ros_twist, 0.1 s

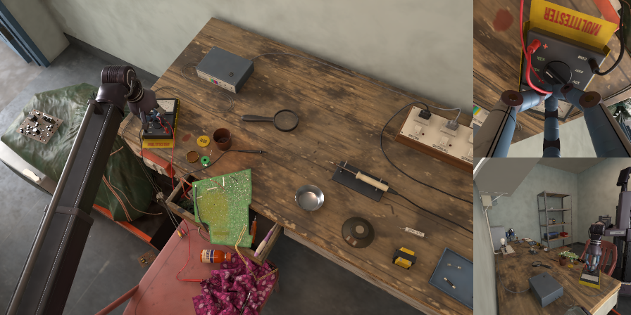R 432 924 59, 14 14 -98, -86 50 -5, 0, tips 0 -7 147, 5 4 146, -6 2 146. Camera 631 169 1059, 2 47 -88, 97 -22 -10

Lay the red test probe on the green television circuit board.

twist: {linear: {x: 0.000, y: 0.000, z: 0.000}, angular: {x: 0.00, y: 0.00, z: 0.00}}
gripper: {position: 0.016}
thumb: {thumb_x: 0.000, thumb_y: 0.000, thumb_z: 0.000}
index: {index_x: 0.014, index_y: 0.013, index_z: 0.002}
middle: {middle_x: -0.012, middle_y: 0.012, middle_z: 0.002}
